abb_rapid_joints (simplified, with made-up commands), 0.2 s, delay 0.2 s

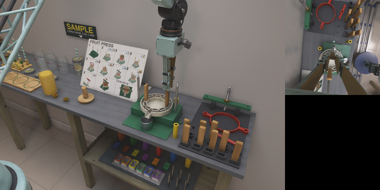R joints 19 37 99 0 45 70, 771 -255 200, 0 0 -100, -100 -1 0, 23. Torso joints 152. Camera -55 -586 737, 72 41 -56, 48 -88 -2
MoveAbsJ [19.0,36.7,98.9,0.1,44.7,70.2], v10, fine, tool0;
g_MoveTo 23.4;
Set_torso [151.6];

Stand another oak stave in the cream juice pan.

MoveAbsJ [19.0,37.7,99.7,0.1,42.7,70.2], v60, fine, tool0;
g_MoveTo 19.0;
